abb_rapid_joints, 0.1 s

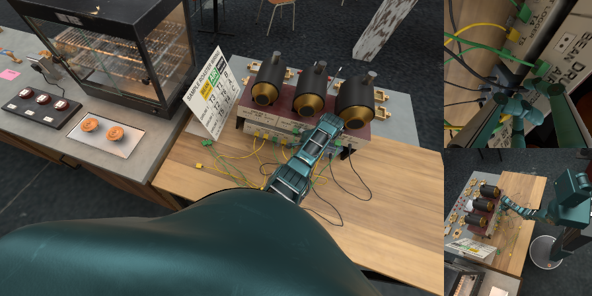R joints 22 39 60 0 -98 -21, 647 -191 150, 65 -1 -76, 76 -1 65, 30, tips 0 30 107, 17 10 152, -17 10 152. Torso joints 834. Base. Head 19 60. Camera 93 22 852, 47 16 -87, 33 -94 0
MoveAbsJ [21.9,39.0,59.7,0.2,-98.0,-21.0], vmax, fine, tool0;
g_MoveTo 30.0;
Set_thumb [0.0,29.9,106.6];
Set_index [17.1,9.9,152.4];
Set_middle [-17.4,10.1,152.1];
Set_torso [834.0];
Set_base [0.0,0.0,0.0];
Set_head [19.1,60.3];

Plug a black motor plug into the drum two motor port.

MoveAbsJ [22.1,38.4,60.1,0.2,-97.7,-21.1], vmax, fine, tool0;
g_MoveTo 29.9;
Set_thumb [0.0,29.9,106.7];
Set_index [17.0,9.8,152.4];
Set_middle [-16.9,10.4,151.8];
